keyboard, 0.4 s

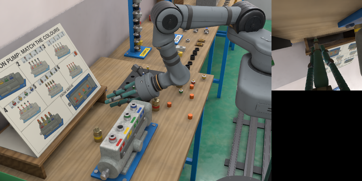R -125 704 979, -89 44 10, 12 45 -88, 28. Base. Camera 1512, -2 56 83, 100 3 0

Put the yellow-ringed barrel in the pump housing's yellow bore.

> a8 f1 w1 e1 j1
